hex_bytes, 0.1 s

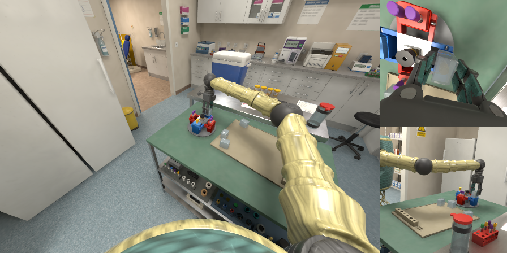R 134 531 839, 1 100 -1, 59 0 81, 50. Base. Head -12 40. Camera 654, 0 64 77, 100 0 0

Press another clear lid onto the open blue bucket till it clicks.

80080080080080080089F800800800800800
